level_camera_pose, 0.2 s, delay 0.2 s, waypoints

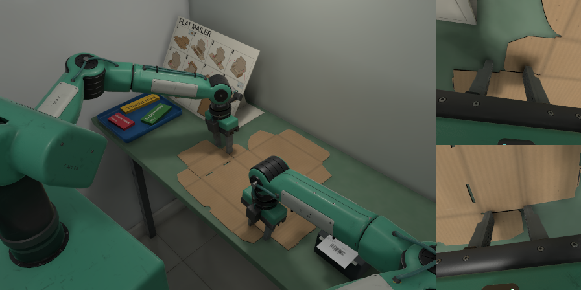R 88 811 615, -6 100 7, 64 9 -76, 46. L -2 810 947, 6 100 -8, 65 -10 -76, 46. Base. Camera 826, -2 65 76, 100 3 0
R522703404494600507564509424046 L500703487506600492565490424046 B500500500

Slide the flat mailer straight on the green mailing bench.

R523703406494600507567510426046 L497701488505600492565490425046
